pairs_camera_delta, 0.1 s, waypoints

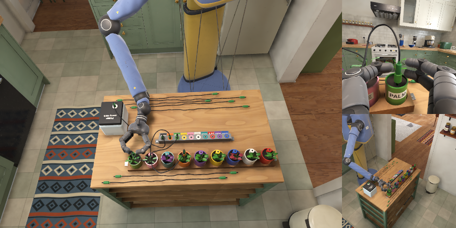R -190 194 1127, -15 84 -51, -99 -11 11, 23, tips 0 -24 158, 15 22 160, -15 22 160. Base. Camera 2071, -4 -50 -87

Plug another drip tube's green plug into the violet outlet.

position x=+2 y=-53 z=-21 rotation rx=+0.3 ry=+0.1 rz=-0.1 grip=-1 thumb thumb_x=+0 thumb_y=+0 thumb_z=+0 index index_x=+0 index_y=+0 index_z=+0 middle middle_x=+0 middle_y=+0 middle_z=+0 | base forward=+0 left=+0 turn_left=+0.0
